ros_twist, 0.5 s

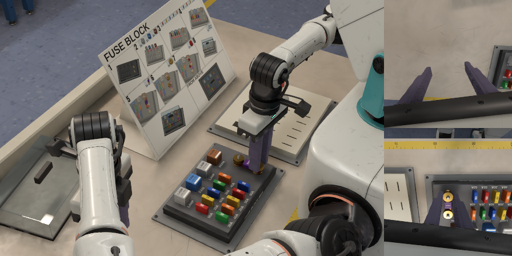R 339 -83 47, 0 0 -100, 2 100 0, 23. L 391 334 146, 0 -1 -100, 32 -95 0, 80. Base. Camera -100 726 953, 46 -59 -66, -79 -62 0

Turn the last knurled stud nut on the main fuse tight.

right_twist: {linear: {x: 0.000, y: 0.000, z: -0.001}, angular: {x: 0.00, y: 0.00, z: -2.10}}
right_gripper: {position: 0.000}
left_twist: {linear: {x: 0.000, y: 0.000, z: 0.000}, angular: {x: 0.00, y: 0.00, z: 0.00}}
left_gripper: {position: 0.080}
cmd_vel: {linear: {x: 0.000, y: 0.000}, angular: {z: 0.000}}
